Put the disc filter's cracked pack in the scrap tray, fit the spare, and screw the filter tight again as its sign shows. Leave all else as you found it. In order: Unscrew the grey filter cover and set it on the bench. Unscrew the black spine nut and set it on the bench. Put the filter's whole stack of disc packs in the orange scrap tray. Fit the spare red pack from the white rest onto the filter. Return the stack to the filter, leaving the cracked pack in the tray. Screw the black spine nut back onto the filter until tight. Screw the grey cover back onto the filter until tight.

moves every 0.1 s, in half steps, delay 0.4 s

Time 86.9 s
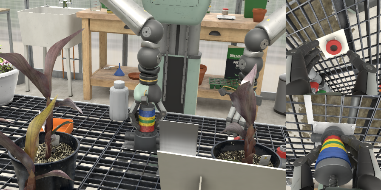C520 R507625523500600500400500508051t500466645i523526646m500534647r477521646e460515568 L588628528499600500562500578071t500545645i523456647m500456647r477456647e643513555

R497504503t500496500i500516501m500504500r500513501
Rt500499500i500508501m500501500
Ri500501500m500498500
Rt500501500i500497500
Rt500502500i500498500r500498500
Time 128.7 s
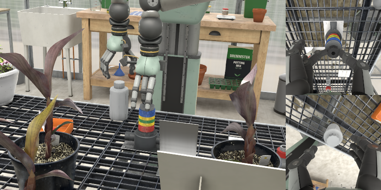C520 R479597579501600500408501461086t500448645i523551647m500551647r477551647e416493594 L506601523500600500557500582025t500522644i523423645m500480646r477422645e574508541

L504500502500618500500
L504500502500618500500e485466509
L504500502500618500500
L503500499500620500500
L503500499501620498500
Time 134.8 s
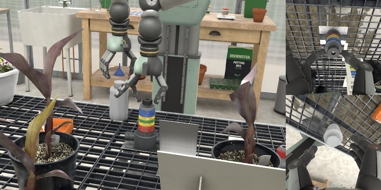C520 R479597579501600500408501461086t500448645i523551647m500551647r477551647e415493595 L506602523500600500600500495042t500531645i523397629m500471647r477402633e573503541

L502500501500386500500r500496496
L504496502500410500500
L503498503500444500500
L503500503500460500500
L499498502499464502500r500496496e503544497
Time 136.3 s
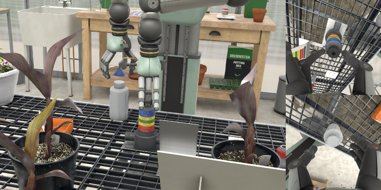C520 R479597579501600500408501461086t500448645i523551647m500551647r477551647e415493595 L506602523500600501498499600042t500531645i523397629m500471647r477402633e574515541

L503498503500502500500t500490500m500505500
L503498503500504500500t500499500i500501501m500506498
L503498503500516500500t500495497i500505505m500515494r500502502
L502498501500532500500t500489495i500506505m500524490r500506505e493474501
L501498503500558500500i500506505r500508506e492460499
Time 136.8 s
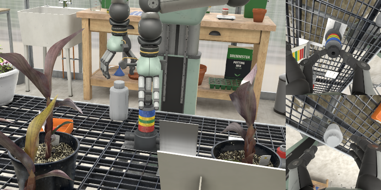C520 R479597579501600500408501461086t500448645i523551647m500551647r477551647e415493595 L506602523500600501499499600028t500523645i523398629m500477648r477398630e574515541

L503498503499584502500t500486496i500506505m500524491r500507506
L503496503500604500500t500486495i500506505m500523491r500507505
L503496503500616500500i500507505r500507504e489468504
L503498503500616500500r500506504
L504496502500616500500r500506504
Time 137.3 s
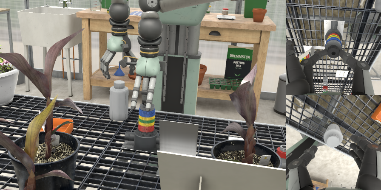C520 R479597579501600500408501461086t500448645i523551647m500551647r477551647e415493595 L506602523500600500540500592025t500523644i523404635m500480646r477406636e574509541

L504496502500618500500i500503502r500506503
L504496502501618498500i500503502r500503502e486470507
L504496502501618498500
L504496502500616500500r500502501e482468510
L504496502500620500500r500501500
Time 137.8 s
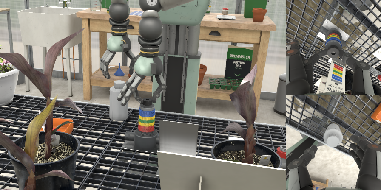C520 R479597579501600500408501461086t500448645i523551647m500551647r477551647e415493595 L506602523500600500600500507025t500522644i523411640m500479646r477415642e572501542

L502496501500618500500
L502496501500620500500r500501500e478466514
L503496499500620500500r500503501
L503496499498620499500
L503496499498616499500r500503501
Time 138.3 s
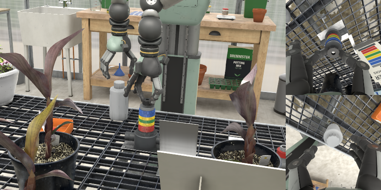C520 R479597579501600500408501461086t500448645i523551647m500551647r477551647e415493595 L506602523500600500551500414025t500522644i523414642m500479646r477418643e568493544

L503496499500614500500
L503496499500614500500e483482512
L503496499500610500500e493494506
L503496499499612502500e498502499
L502496501499612502500e501504498
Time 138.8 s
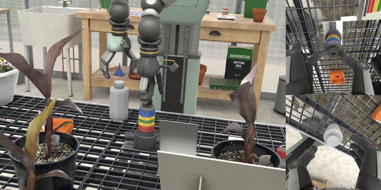C520 R479597579501600500408501461086t500448645i523551647m500551647r477551647e416493595 L506602523501600501445501416025t500522644i523414642m500479647r477422645e563484548

L502496501500614500500e501506498
L502496501498614499500e499508497
L500496500499612502500e501504498
L502496501500612500500e497498503
L502496501500612500500e495500502
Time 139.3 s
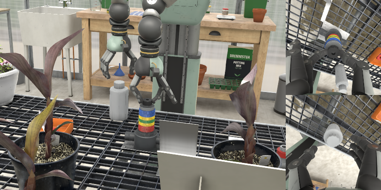C520 R479597579501600500408501461086t500448645i523551647m500551647r477551647e416493595 L506602523501600501400501505025t500522644i523414642m500480647r477422645e562483549

L500496500500612500500
L500496500500616500500
L502494501500610500500
L501494503500594500500
L500494504499566502500
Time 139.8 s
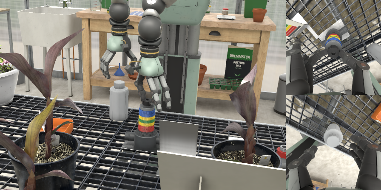C520 R479597579501600500408501461086t500448645i523551647m500551647r477551647e415493595 L506602523501600500466500594025t500523644i523414642m500480646r477422645e561482550

L500494504499530502500
hold
hold
hold
Lt500493498m500512496
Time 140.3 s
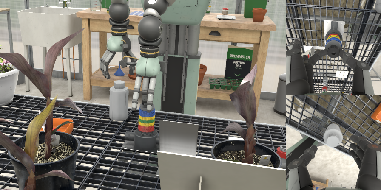C520 R479597579501600500408501461086t500448645i523551647m500551647r477551647e415493595 L506603523500600500526500596025t500523644i523414642m500480647r477422645e556477554

L501494503t500499500m500501500
Lt500501500m500499500
L502496501500496500500
L504498500500484500500t500501499m500500499
L504500500502468501500m500499500
L502500501502442501500t500505500i500499499m500495500r500498499e521530477
L504500502500414500500t500507500i500492494m500492500r500488494
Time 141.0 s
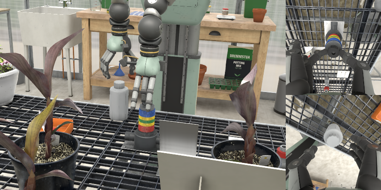C520 R479597579501600500408500461086t500448645i523551647m500551647r477551647e415493595 L506602523500600500525500597029t500525645i523414642m500478647r477422645e556477554

L504500502500396500500i500491493m500494500r500483491e534550467
L503500503500388500500t500503501i500489492m500497500r500484490e541566463
L504500502500384500500t500500501i500490492r500489492
L504500502500382500500r500496496
L503498503500384500500t500499500i500495496
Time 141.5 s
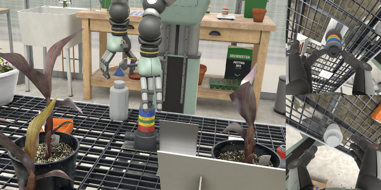C520 R479597579501600500408501461086t500448645i523551647m500551647r477551647e415493595 L506602523500600500463500593041t500530644i523409638m500472647r477412640e563484548

L501498503500384500500
L501498503498386499500
L504500502498386499500r500495496e502530495
L502500501500384500500
L501498503499384502500e506524496
